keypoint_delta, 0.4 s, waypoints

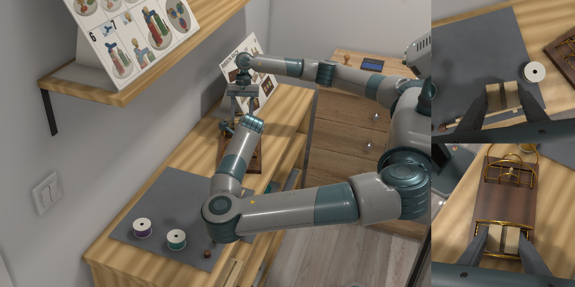R 110 997 1567, -3 94 -35, -100 0 8, 58. L 32 967 1166, -29 94 17, 51 0 86, 58. Base. Camera 1894, 0 57 82, 100 0 0

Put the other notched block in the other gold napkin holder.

R501503500488501500509501498 L500500500495499491505499508 B500500500
